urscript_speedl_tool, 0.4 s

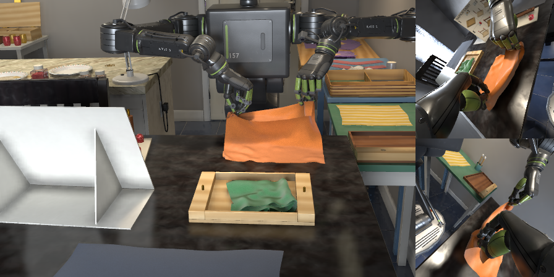R 75 470 1481, 0 100 -1, 100 0 9, 0, tips 17 35 123, 24 46 124, 5 40 121, -10 43 56, -22 42 51. L 274 438 1450, -1 100 -2, 72 1 70, 0, tips 17 -56 119, 24 -65 125, 4 -32 117, -10 -43 56, -22 -42 51. Base. Camera 1482, -2 35 94, 100 4 0

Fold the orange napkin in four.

speedl(in_tool([0.024, 0.003, 0.013, -0.01, 0.01, 0.00]), a=5) # right
rq_move(255) # right
set_thumb([0.000, 0.000, 0.000]) # right
set_index([0.000, 0.000, 0.000]) # right
set_middle([0.000, 0.000, 0.000]) # right
set_ring([0.000, 0.000, 0.000]) # right
set_little([0.000, 0.000, 0.000]) # right
speedl(in_tool([0.014, 0.017, 0.013, 0.00, 0.00, 0.05]), a=5) # left
rq_move(255) # left
set_thumb([0.000, 0.000, 0.000]) # left
set_index([0.000, 0.000, 0.000]) # left
set_middle([0.000, 0.000, 0.000]) # left
set_ring([0.000, 0.000, 0.000]) # left
set_little([0.000, 0.000, 0.000]) # left
set_base([0.000, 0.000, 0.000])
